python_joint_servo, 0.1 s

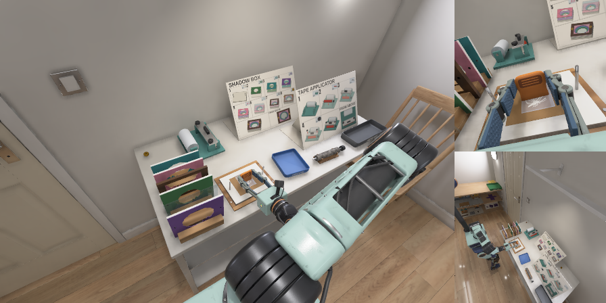R joints 82 76 14 126 110 69 -26, 416 -237 63, 97 2 -23, 2 -100 0, 57. Torso joints 428. Base. Head -29 46. Camera -10 97 766, 61 -33 -72, -48 -88 0
arm.servo_j([1.437, 1.329, 0.241, 2.199, 1.923, 1.208, -0.448])
arm.gripper.move(0.057)
torso.move(0.428)
base.move(0.000, 0.000, 0.000)
head.move(-0.500, 0.799)

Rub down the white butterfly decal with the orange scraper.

arm.servo_j([1.458, 1.317, 0.208, 2.219, 1.902, 1.206, -0.445])
arm.gripper.move(0.045)
